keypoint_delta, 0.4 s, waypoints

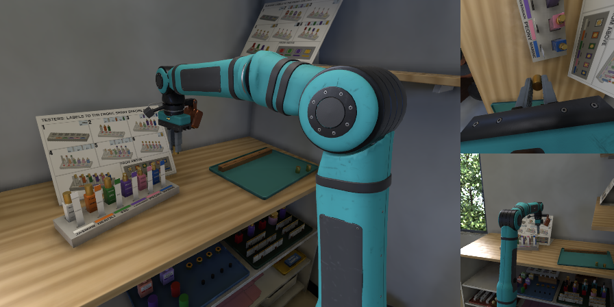R -174 310 777, 0 100 1, -80 0 60, 19. Camera 488, 2 38 92, 100 -5 0

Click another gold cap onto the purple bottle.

R383486442483500510513500487
